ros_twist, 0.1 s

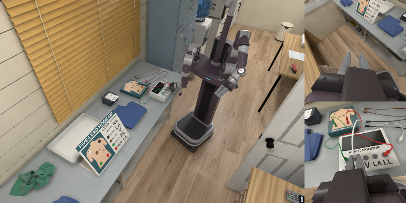R 366 -221 901, 25 -72 -64, -95 -32 -1, 10. L 430 327 1255, 70 -18 -69, -45 -86 -23, 28. Base. Camera 1555 780 2253, -50 -50 -70, -73 68 4

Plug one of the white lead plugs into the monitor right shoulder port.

right_twist: {linear: {x: 0.000, y: 0.000, z: 0.000}, angular: {x: 0.00, y: 0.00, z: 0.00}}
right_gripper: {position: 0.000}
left_twist: {linear: {x: 0.000, y: 0.000, z: 0.000}, angular: {x: 0.00, y: 0.00, z: 0.00}}
left_gripper: {position: 0.028}
cmd_vel: {linear: {x: 0.000, y: 0.000}, angular: {z: 0.00}}
